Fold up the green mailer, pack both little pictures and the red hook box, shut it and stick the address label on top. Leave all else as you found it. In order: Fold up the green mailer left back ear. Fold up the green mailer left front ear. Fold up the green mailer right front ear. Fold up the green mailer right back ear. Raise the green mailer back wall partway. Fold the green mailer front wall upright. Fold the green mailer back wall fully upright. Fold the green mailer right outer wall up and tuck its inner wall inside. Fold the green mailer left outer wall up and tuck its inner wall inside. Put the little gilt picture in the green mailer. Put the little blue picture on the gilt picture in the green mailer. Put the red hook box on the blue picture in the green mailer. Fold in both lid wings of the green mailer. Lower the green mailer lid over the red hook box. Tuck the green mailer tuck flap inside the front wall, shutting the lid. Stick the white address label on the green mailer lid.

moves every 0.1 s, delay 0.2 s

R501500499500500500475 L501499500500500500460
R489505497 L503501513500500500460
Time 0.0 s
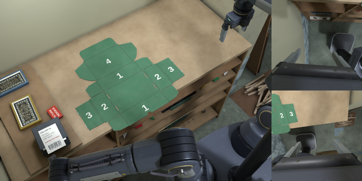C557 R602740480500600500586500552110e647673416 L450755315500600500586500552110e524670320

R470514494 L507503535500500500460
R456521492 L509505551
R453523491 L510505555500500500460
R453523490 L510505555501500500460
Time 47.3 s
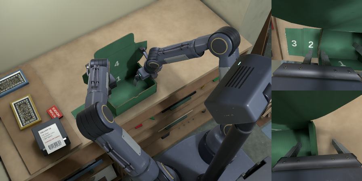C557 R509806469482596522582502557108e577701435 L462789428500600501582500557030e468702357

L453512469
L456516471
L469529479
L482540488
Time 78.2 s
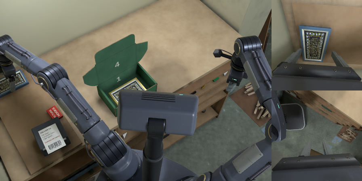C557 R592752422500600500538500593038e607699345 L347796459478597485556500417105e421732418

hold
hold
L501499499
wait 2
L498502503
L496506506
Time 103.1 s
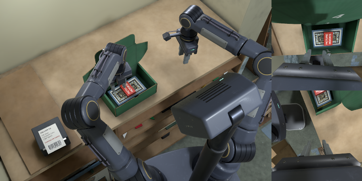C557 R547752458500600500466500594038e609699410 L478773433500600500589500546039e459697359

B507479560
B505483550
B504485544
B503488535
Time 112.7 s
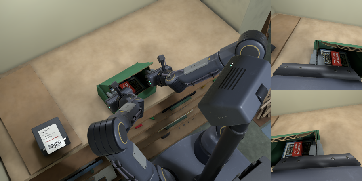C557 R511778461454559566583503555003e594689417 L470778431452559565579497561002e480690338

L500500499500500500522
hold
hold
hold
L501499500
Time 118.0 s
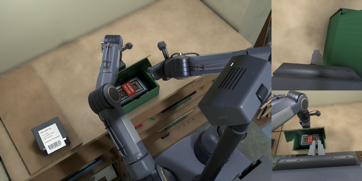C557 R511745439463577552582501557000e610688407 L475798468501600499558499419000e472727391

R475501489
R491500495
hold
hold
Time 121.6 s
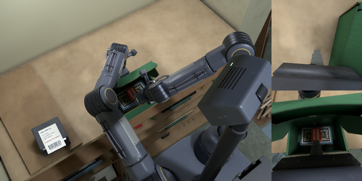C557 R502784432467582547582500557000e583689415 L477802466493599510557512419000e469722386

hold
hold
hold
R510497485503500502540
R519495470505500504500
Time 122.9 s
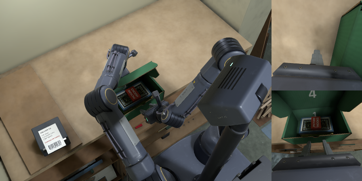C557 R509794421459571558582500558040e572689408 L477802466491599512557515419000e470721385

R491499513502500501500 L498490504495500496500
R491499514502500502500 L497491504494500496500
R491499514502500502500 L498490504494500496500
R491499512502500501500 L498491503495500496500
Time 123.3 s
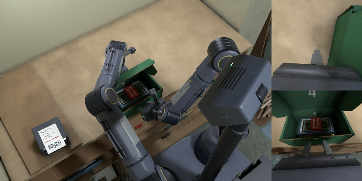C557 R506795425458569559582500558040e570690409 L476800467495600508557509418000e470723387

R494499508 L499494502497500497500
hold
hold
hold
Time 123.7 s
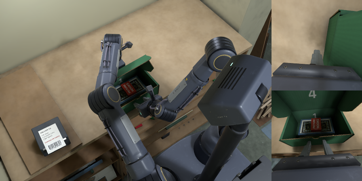C557 R502795430457567560582500558040e569691411 L475797469500600500557500418000e471727391

R500500500
R499500502
R498500503
R497499505
R496499505
R496499505
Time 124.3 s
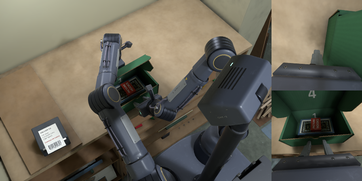C557 R502795431457567560581500558040e568691411 L475797469501600500558500418000e472728391

R496499506
R496499507501501501500
R496499507
L503501498
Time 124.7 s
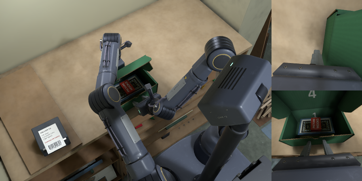C557 R501795432457568560581500558040e568691412 L474796469501600499558499418000e472728392

hold
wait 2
R499498502
R501498499
R503499497
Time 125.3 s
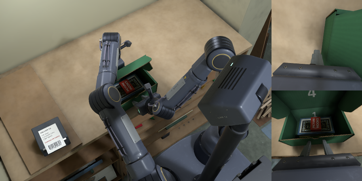C557 R501795432457568560581500558040e568691412 L474796469502600498558498418000e472729392

R506498495501500501494
R517488499502498501500
R529477503502497500500
R534471509502497500500
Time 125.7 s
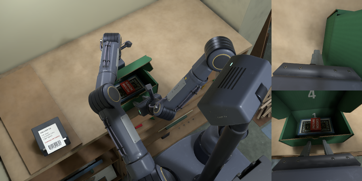C557 R502795431457567561582500558040e569691412 L475797469502600499557498418000e472728392

R531470514503497500500
R526469521503497500500
R522468524503497501500
R517468527503497501500
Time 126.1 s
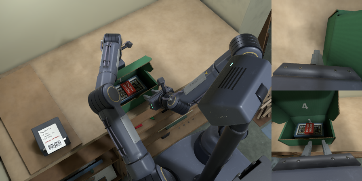C557 R514784435454565561579498561034e591687410 L475796469501600500557500418000e472727391

R512468528503497500500
R503467530503497500500
R495470528502497500500
R494481519502498500500
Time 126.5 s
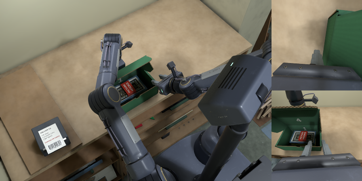C557 R521771446450562561576497565034e613688406 L475796469501600500557500418000e471727391

R497493507501499500500
hold
R500499498
R500501499
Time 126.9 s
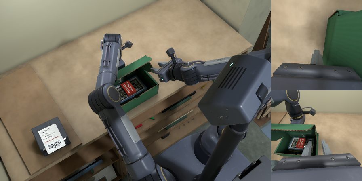C557 R520763455449561561574495567034e617688404 L475796469501600500557500418000e472728391

R496509504502501501500
R492518509503501502493
R489519512502501502500
R488516513501500501493
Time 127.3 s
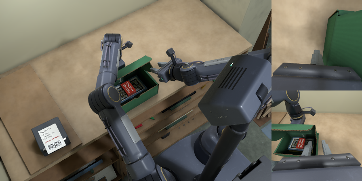C557 R519764455449560562574495567034e615688405 L475796469500600500557500418000e472728391

R491510510
R495506506500500500493
R498501502
L497497498
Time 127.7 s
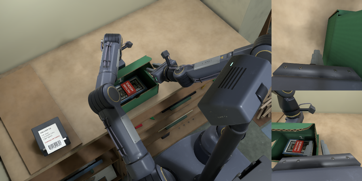C557 R515771461448558563575495566027e604687411 L475797469500600500557500418000e472727391

R500499499 L484488494
L469479488
R500499499500500500493 L463475481504500495500
R500499499 L465477475507500490500
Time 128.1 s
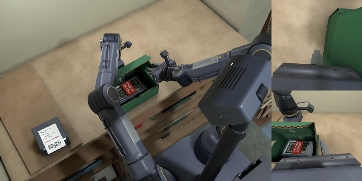C557 R514772462448558563575495566020e603687411 L472795468500600500557500418000e471727390

R500499498500500500495 L467478471508500488500
L469479470508500488500
R500499499500500500497 L473480469509500488500
L477480467509500488500
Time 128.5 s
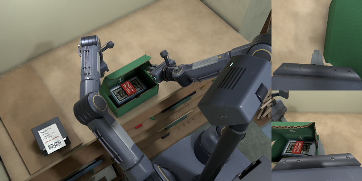C557 R514772462448558563575495566006e603687411 L457785459512599508558500418000e460721376

L490480463508500488500
L506481461508499488500
R501499499501500500497 L519484462508499488500e494486448
L527486463508500488500
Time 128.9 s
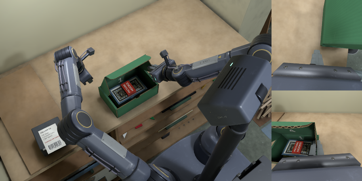C557 R514772462448558563575495566002e603687411 L448777445528594520558500418000e450717357

L535490468506500491500
L538494475504500494500
L526497486
hold
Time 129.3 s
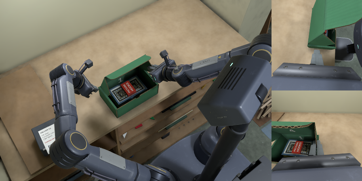C557 R514772461448558563575495566002e603687411 L458771430542585531559500419000e451710336

R500499500500500501500
hold
hold
R500499499499505502500 L505498505
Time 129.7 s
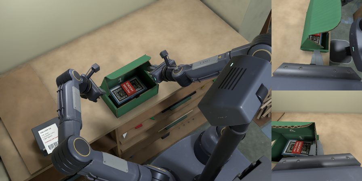C557 R514772461448558563575495566002e603687411 L465771427544584532559500419000e453707332

R498499498498509503500 L508496510
R497498497497511503500 L509497510
R497499497498510504500 L509499506
R499501496500506504500 L508501501
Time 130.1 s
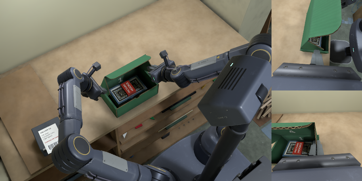C557 R513772461451558565579498561002e601687412 L466770429544584532558500419000e453708334

R502504495502503503500 L506504497
R504508494503500503500 L506507494
R505512493503499503500 L506510492
R506515493503498502500 L506512492
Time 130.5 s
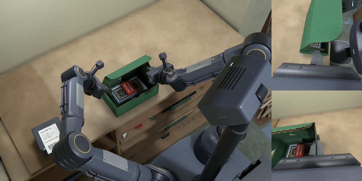C557 R513772460455556570585502553002e597687412 L469771430544584532559500419000e453707335

R506515494503497502500 L505512493
R504511496 L504507495
R502506497499499499500 L500499499
R501504498 L488484505
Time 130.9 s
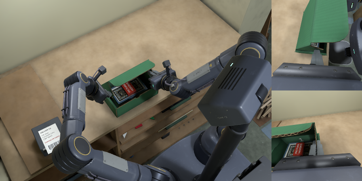C557 R514777458451548573584502555003e593688415 L471776427544584532558500419000e453707333

L477470511499500501500
L481467516496500506500
L495472520492501512500
L513483522489501516500
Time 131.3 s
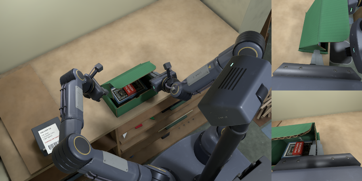C557 R515777458451547573584502555002e592688415 L466770429544584531558500419000e453707334

L524492522488500517500
L529498520489500517500
L531500519489500517500
L531504514489500516500
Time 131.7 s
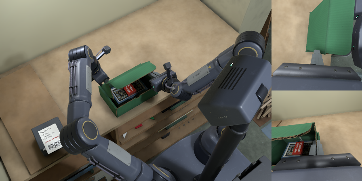C557 R515778458451547573584502555002e592688415 L469763437526595518558500418000e458705348

L531507509489500515500
L520505504493500510500
hold
hold
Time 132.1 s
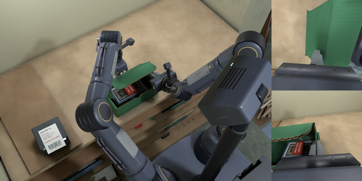C557 R515778457451548573583502555003e592688415 L481764444503600502558500418000e469705365

L502502498
R500500499500499499522
hold
hold
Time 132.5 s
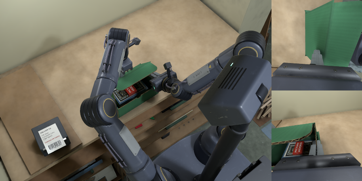C557 R515778457451548572583503555002e592688415 L483764444499600500558501418000e470705367

hold
hold
R500499500
R503497498
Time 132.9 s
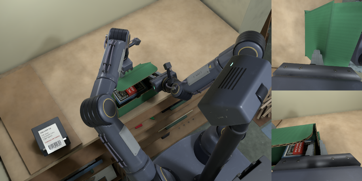C557 R515778457450548572583502556024e592688415 L483765444500600500558500418000e470705367

R512489485 L500500499500500500500
R522480471499500499500
R526477466496500496500
R523480469491500493493
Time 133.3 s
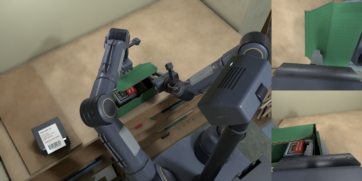C557 R519774452451549572583502556024e601687411 L483765444500600500558500418000e470705367

R518481469488499491500
R512479468488498491493 L501500499
R502478468488497490500 L504503497
R490478470488498490493 L508506493
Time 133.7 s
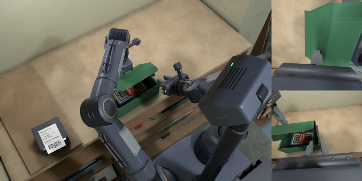C557 R527766439456564563583501556019e621689403 L483765444500600500558500418000e470705367

R482482476490499493500 L511514488
R479487482493499495500 L512521485
R477490486495500496493 L511526485e494501493
R476491488496500497500 L509527487
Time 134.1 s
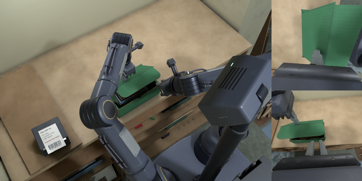C557 R522759429462576553581500558017e620689404 L487769441500600500558500418000e470704365

R475493490496500497496 L507526490
R477494492496500498500 L504521493
R485496495497500499497 L501502498
L497482504
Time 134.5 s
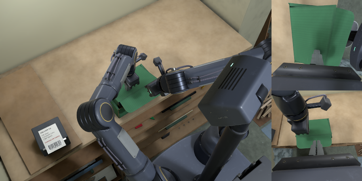C557 R512756425466581548581500558002e608687406 L490780436500600500558500418000e468704363

L493470510
L490468516
L485477530
L481488544
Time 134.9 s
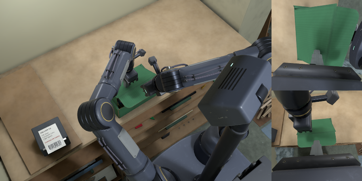C557 R509755424466582546581500558000e604686407 L488773439500600500558500418000e469704363

L479505549
L481518547
L485533539
L490543528
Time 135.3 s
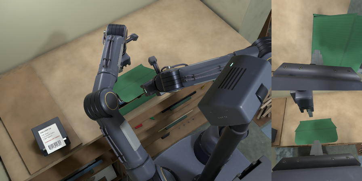C557 R509755424466582546581500558000e604686407 L479772459500600500558499418000e472715381

L496551515
L501553505e490520508
L505539496
L506523493
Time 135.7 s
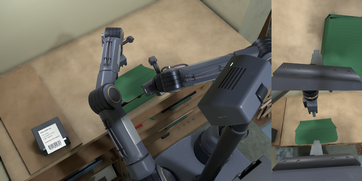C557 R509755424466582546581500558000e604686407 L477789467500600499558500418000e472724389

L504508494
hold
R500500499
hold
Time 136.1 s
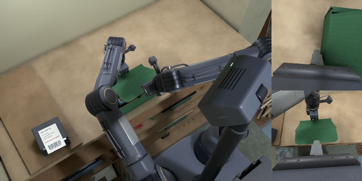C557 R509755424466582546581500558000e604687407 L478798465500600500558500418000e469726389

R501500499501500500500
R502505498505500503500
R503510497509500506500
R503512496511500508500
R503512496511500508500
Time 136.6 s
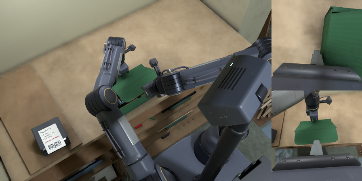C557 R510757424464579550581500558000e604687406 L478798465500600500558500418000e469726388

R503513496511500508500
R502513497510500507500
R498512502506500505500
R495511507
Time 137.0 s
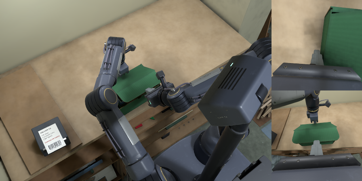C557 R511762423456565562581500558000e603686405 L478798465500600500558500418000e469726388

R494508509
R496506507
R498510503 L501503499
R499516501 L501508499
